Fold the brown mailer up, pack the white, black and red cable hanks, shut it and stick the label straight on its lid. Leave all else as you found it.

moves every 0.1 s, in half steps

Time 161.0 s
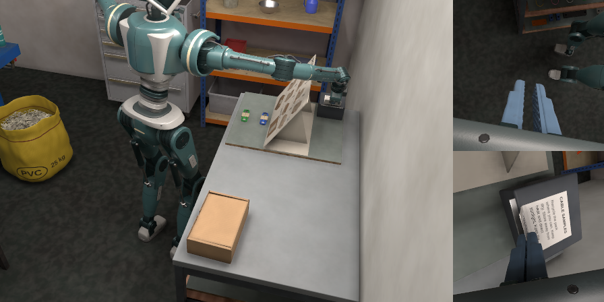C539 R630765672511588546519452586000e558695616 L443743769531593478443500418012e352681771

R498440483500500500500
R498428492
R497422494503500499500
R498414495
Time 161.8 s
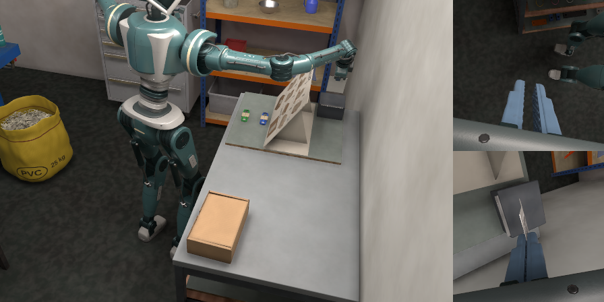C539 R629730669511587549519450584000e555689608 L443743769531593478443500418012e352681771

R489390512503500499500e501470510
R485390515503500499500
R479390518503500499500
R471398525503500499500
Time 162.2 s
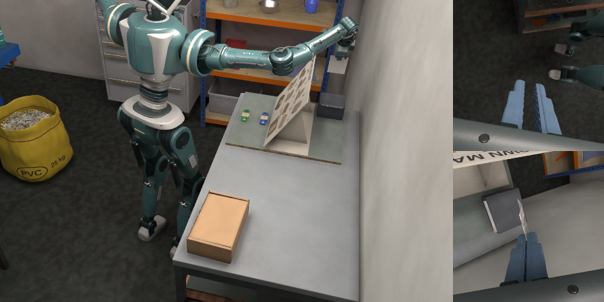C539 R626709671512585550519448583000e556684610 L443743769531593478443500418012e352681771

R451418540504500500500
R431442552504500500500
R418468560504500500500
R410488565504498500500
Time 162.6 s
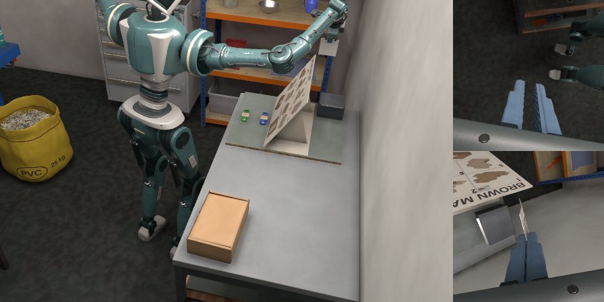C539 R612693682513584553519445582000e555682609 L443743769531593478443500418012e352681771

R409498567504498500500e493506483
R409502567505500498500e494504486
R408506569507500499500e496502491
R409512567507500499500
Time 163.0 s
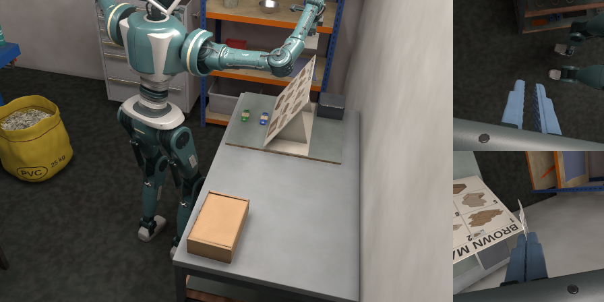C539 R593693696514582556518442579000e554683606 L443743769531593478443500418012e352681771

R413520569510498499500
R416530571513498498500
R419540570514498499500
R423546567517498498500
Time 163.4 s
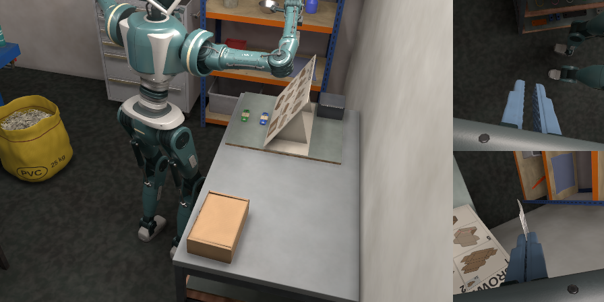C539 R577698708514577562517437575000e554684607 L443743769531593478443500418012e352681771

R425550567517498498500
R427552568517498498500
R428552570518500496500e511492526
R426552569518500496500e513490539
